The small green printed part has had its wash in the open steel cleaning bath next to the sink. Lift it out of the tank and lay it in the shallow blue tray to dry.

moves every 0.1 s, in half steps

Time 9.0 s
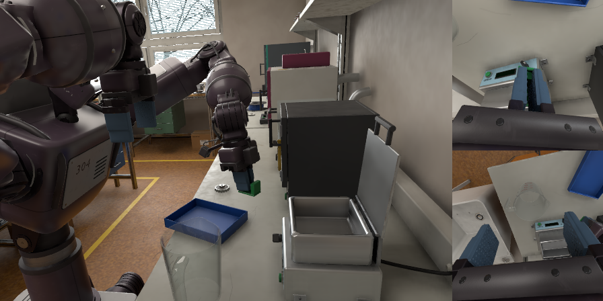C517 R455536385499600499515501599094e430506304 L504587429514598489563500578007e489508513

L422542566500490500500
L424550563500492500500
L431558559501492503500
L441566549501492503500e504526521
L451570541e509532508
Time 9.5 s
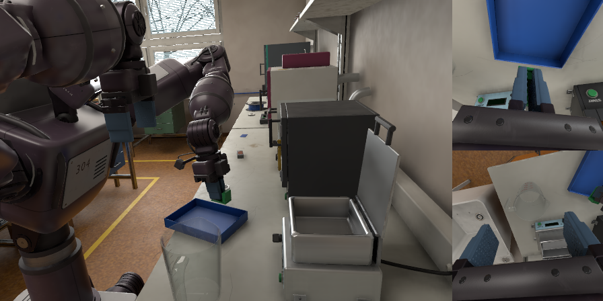C517 R455536385499600499516501599094e430506304 L485601444515598490556500583007e488512523

L466562527500498500500
L481546517
L494524506
hold
hold
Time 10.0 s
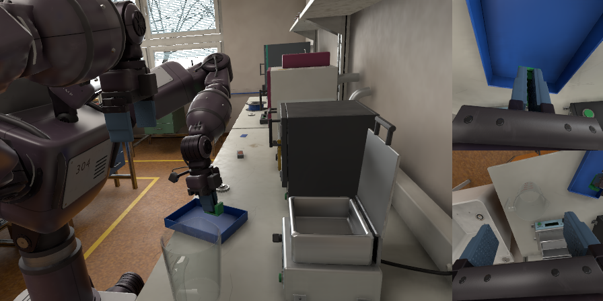C517 R455536385499600499515501599094e430505304 L480610448515598490556500583007e490517523

hold
L500502500
hold
L500510500
L500528500
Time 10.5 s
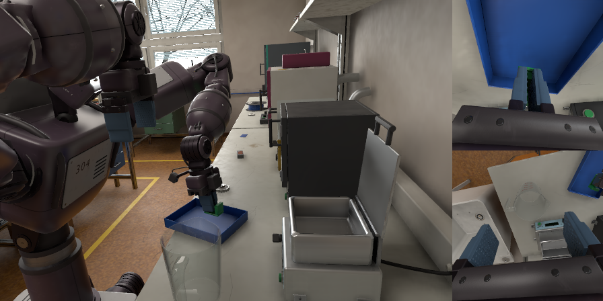C517 R455536385499600499515501599094e430505304 L480611448515598490556500583007e490518523

L500542500
L500546500
L502538501
L500530500
L500518500e505508491
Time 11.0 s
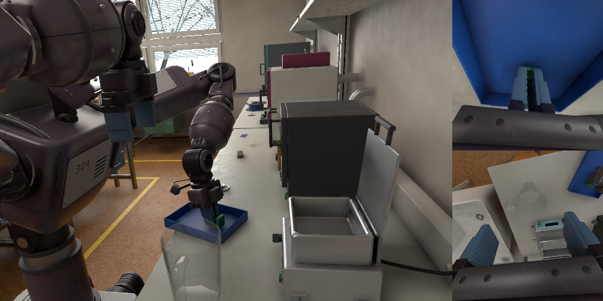C517 R455536385499600499515501599094e430505304 L480621448515598490556500583007e494526521

hold
hold
L500504500500500500517
hold
hold
hold
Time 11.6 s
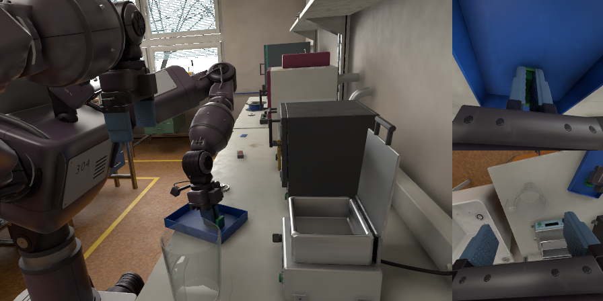C517 R455536385499600499515501599094e430506304 L480622448515598490556500583017e494526520

hold
hold
L502500501
L502482501
L500458500500498500523
L500426500
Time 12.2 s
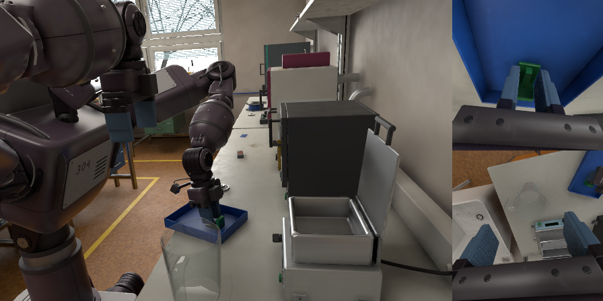C517 R455536385499600499515501599094e430506304 L481618448515598490555500583024e493523521

L500404500500500500540
L500398500500500500540e462426526
L500404500500500500540e461434524
L501424498500500500540e468452519
L500446500500500500530
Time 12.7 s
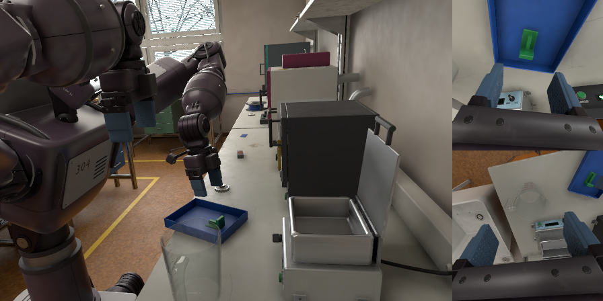C517 R455536385499600499516501599094e430506304 L480594448515598490555500583069e484507528

L500474500
hold
hold
hold
hold
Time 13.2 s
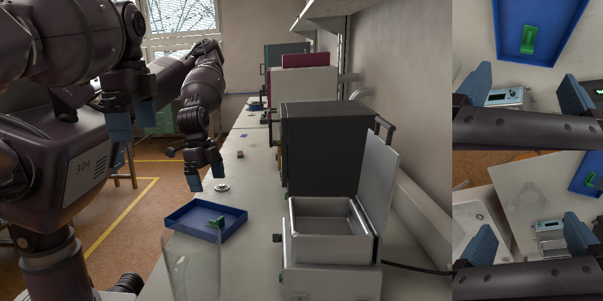C517 R455536385499600499515501599094e430506304 L480591448515598490555500583094e482505529

L500500500
hold
hold
hold
hold
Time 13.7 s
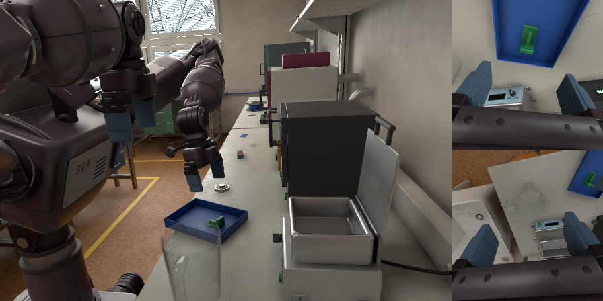C517 R455536385499600499515501599094e430506304 L480591448515598490555500583094e482505529

hold
hold
hold
hold
hold
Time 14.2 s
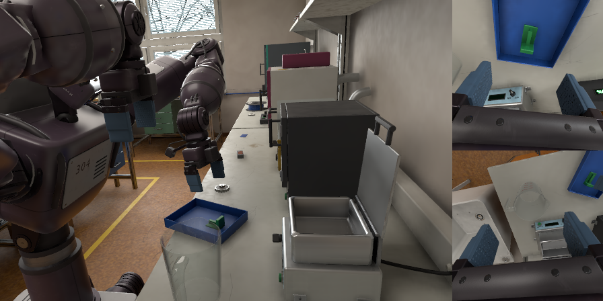C517 R455536385499600499515501599094e430506304 L480591448515598490555500583094e482505529

done
